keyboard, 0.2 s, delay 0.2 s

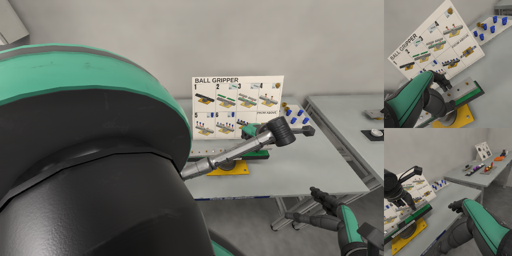R 300 459 160, -42 65 64, 84 1 54, 96, tips 15 -12 123, 21 106 124, 4 106 125, -13 107 122, -28 104 102. L 237 505 394, 0 100 1, 6 1 -100, 28, tips 15 -28 124, 24 -70 125, 7 -71 125, -10 -42 56, -22 -42 51. Base. Head 58 46. Camera 635, 0 72 69, 100 0 0

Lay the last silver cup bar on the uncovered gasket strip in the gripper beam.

L> f5 w1 x15
